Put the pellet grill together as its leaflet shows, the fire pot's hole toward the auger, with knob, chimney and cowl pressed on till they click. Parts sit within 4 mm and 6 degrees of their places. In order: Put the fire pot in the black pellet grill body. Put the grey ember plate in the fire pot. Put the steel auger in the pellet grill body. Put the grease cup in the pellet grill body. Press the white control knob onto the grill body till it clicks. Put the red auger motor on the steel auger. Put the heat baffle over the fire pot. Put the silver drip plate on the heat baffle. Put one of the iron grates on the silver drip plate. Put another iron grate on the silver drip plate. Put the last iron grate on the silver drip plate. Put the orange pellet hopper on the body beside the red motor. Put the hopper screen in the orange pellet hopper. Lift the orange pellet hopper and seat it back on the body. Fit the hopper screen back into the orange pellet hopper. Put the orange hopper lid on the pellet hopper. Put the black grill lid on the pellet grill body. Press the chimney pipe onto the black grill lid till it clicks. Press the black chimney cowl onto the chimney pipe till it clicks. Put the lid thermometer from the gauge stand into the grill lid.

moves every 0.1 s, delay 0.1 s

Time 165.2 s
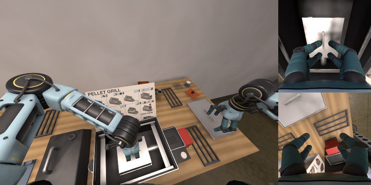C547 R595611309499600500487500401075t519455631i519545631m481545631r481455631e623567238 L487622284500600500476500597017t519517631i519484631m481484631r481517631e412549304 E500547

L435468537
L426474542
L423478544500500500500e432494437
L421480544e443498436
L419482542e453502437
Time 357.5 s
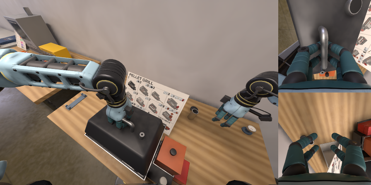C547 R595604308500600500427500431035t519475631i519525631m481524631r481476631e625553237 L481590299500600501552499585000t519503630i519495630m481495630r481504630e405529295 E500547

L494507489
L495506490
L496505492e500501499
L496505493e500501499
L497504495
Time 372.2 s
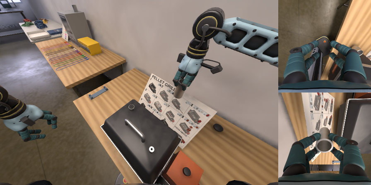C547 R540570332501600500429501430018t520483629i519517630m481516630r481483630e600529287 L401597296500600500552500585027t518522631i519478631m481478631r481522631e371559227 E500547

R413498481500500502500i502464478m502464477r502536478e446483529
R413498481i502464478m502464477r502536478
R414498481i502464478m502464477r502536478
R418501481i502464478m502464477r502536478
R423506483i502464478m502464477r502536478
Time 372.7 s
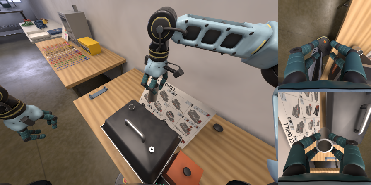C547 R507569326501600500429500430018t520483629i519517630m481516630r481483630e578523297 L401597296500600500552500585027t518522631i519478631m481478631r481522631e372559227 E500547

R437512485i502464478m502464477r502536478
R453518489i502464478m502464477r502536478
R471518492i502464478m502464477r502536478
R485516495i503464478m503464477r503536478
R494510498501500501500i503464478m503464477r503536478
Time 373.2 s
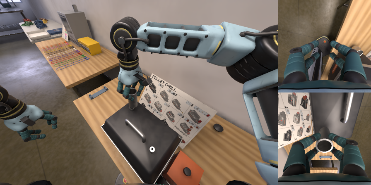C547 R490575322500600500428500430018t520483629i519517630m481516630r481483630e563524301 L401597296500600500552500585027t518522631i519478631m481478631r481522631e372559227 E500547

Ri503464478m503464477r503536478
Ri503464478m503464477r503536478
Ri503464478m503464477r503536478
Ri503464478m503464477r503536478
Ri503464478m503464477r503536478
Ri503464478m503464477r503536478
Ri503464478m503464477r503536478
Ri503464478m503464477r503536478
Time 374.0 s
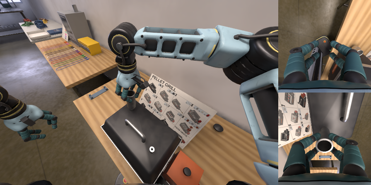C547 R489576322500600500429500430018t520483629i519517630m481516630r481483630e563524301 L401597296500600500552500585027t518522631i519478631m481478631r481522631e372559227 E500547

Ri503464478m503464477r503536478
Ri503464478m503464477r503536478
Ri503464478m503464477r503536478
Ri503464478m503464477r503536478
R502499498i503464478m503464477r503536478
Ri503464478m503464477r503536478
Ri503464478m503464477r503536478
Ri503464478m503464477r503536478
Ri503464478m503464477r503536478
Ri503464478m503464477r503536478
Ri503464478m503464477r503536478
R502500499i503464478m503464477r503536478
R503501500i503464478m503464477r503536478
R503503500500500501500i503464478m503464477r503536478
R503505500i503464478m503464477r503536478
R502506499t497522489i503464478m503464477r503536478
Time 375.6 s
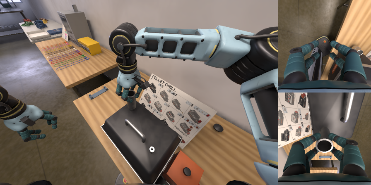C547 R489577322500600500429500430018t520483629i519517630m481516630r481483630e563524301 L401597296500600500552500585027t518522631i519478631m481478631r481522631e372559227 E500547

R502507499i503464478m503464477r503536478
R501507499i503464478m503464477r503536478
R501507499i503464478m503464477r503536478
R501507499i503465478m503464477r503536478
R502507499i503465478m503464477r503536478
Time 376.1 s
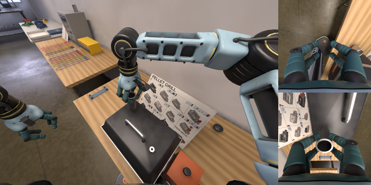C547 R489580322499600500429499430018t519483630i519517630m481516630r481483630e564526302 L401597296500600500552500585027t518522631i519478631m481478631r481522631e372559227 E500547

R502507499i503465478m503464477r503536478
R502506499i503465478m503464477r503536478
R501507499i503465479m503464477r503536478
R501507499i503465479m503464477r503536478
R502507499i503465479m503464477r503536478
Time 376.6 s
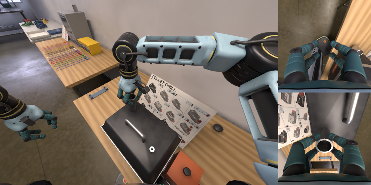C547 R489582322499600500429499430018t519483630i519517630m481516630r481483630e564527302 L401597296500600500552500585027t518522631i519478631m481478631r481522631e372559227 E500547

R502508499i503465479m503464477r503536478
R502510500i503465479m503464477r503536478
R502511500t498522490i503465479m503464477r503536478
R502511500t500522489i500465478m500464478
R502500500500500500500
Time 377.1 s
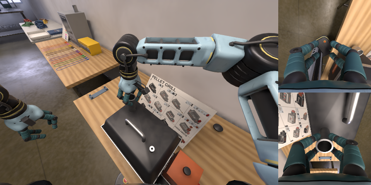C547 R489583323498600501429499430017t519483629i519517630m481517630r481484630e565527303 L401598296500600500552500585027t518522631i519478631m481478631r481522631e372559228 E500547

hold
hold
hold
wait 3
R502500499500500499500
R502499499
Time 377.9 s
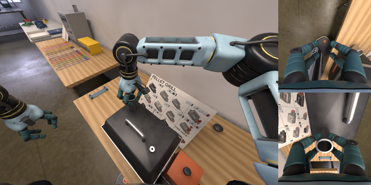C547 R489582322498600501429499430017t520484629i519517630m481516630r481484630e565527302 L401597296500600500552500585027t518522631i519478631m481478631r481522631e372559227 E500547

R502498499
hold
R502497499
hold
hold
R501499499
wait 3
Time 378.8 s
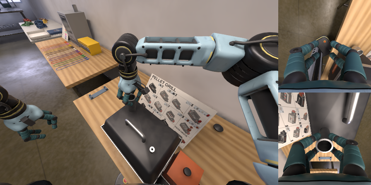C547 R489582322499600501429500430017t520484629i519517630m481516630r481483630e564527302 L401597296500600500552500585027t518522631i519478631m481478631r481522631e372559227 E500547

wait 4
Rt499521490i500466480m500466479r500534479
Rt499510496i500482492m500482492r500518492
Rt500499500i500501500m500501500r500499500
Rt500498500i500502500m500502500r500498500
R501500499t500496500i500504500m500504500r500496500
Rt499492501i500507500m500508500r500492500
Rt499490501i500508500m500509500r500491500
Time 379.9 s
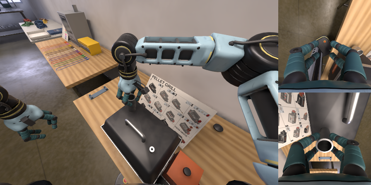C547 R489582322499600501429500430023t521481629i519520630m481520631r481480630e564527302 L401597296500600500552500585027t518522631i519478631m481478631r481522631e372559227 E500547

Rt498494501i500508500
Rt499498501i500503501m500503501r500497501
R502498498
R502496498
R502489498
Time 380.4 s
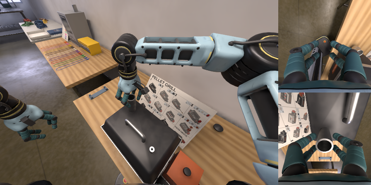C547 R489582322499600501429500430039t519472631i519528631m481528631r481472631e564527302 L401597296500600500552500585027t518522631i519478631m481478631r481522631e372559227 E500547

R502479499
R505468499
R510458499
R524459499
R539467498
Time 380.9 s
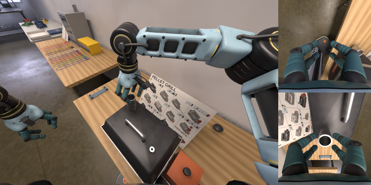C547 R491573322499600501429500430039t519473631i519528631m481528632r481472631e566522300 L401597296500600500552500585027t518522631i519478631m481478631r481522631e372559227 E500547

R558483498
R572497498
R582508499
R587515499499500499500
R589518498
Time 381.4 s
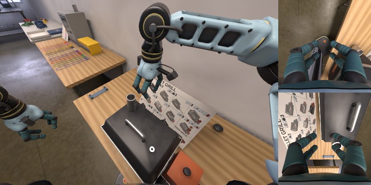C547 R513568322498600501429500430039t519473631i519528631m481528632r481472631e588525293 L401597296500600500552500585027t518522631i519478631m481478631r481522631e372559227 E500547

R590519498
R590519498
R590519498
R590519498e548525449
R590519498
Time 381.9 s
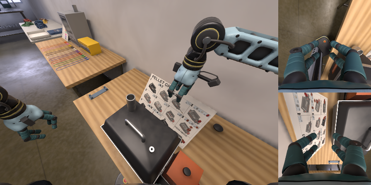C547 R546575322498600501429500430039t519473631i519528631m481528632r481472631e611535277 L401597296500600500552500585027t518522631i519478631m481478631r481522631e371559227 E500547

R589519498
R589519497499500498500
R589519497
R590520497
R590519498
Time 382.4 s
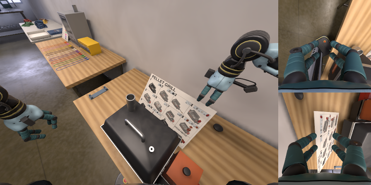C547 R579582321499600500429499430039t519473631i519528631m481528632r481472631e622545258 L401597296500600500552500585027t518522631i519478631m481478631r481522631e371559227 E500547

R590519498
R590519498
R590520498
R585523497
R578529497
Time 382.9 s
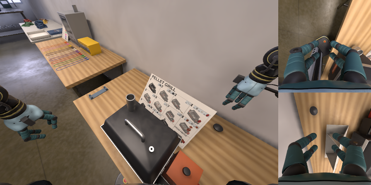C547 R612589321499600500429499430039t519473631i519528631m481528632r481472631e625550247 L401597296500600500552500585027t518522631i519478631m481478631r481522631e371559227 E500547

R563540498
R547554498
R530567498
R517578498
R508584498
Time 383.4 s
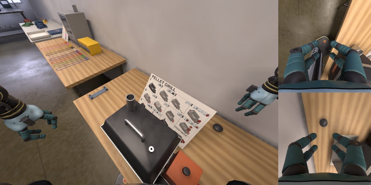C547 R633607321499600499429499430039t519473631i519528631m481528632r481472631e625552245 L401597296500600500552500585027t518522631i519478631m481478631r481522631e371559227 E500547

R503587498
R501581498
R500570498e497505518 Le499500500
R500553498
R500535498
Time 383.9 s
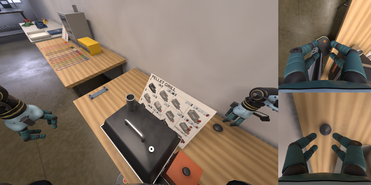C547 R634637321500600499429499430039t519473631i519528631m481528632r481472631e624555251 L401597296500600500552500585027t518522631i519478631m481478631r481522631e371559227 E500547

R500520498
hold
hold
hold
hold
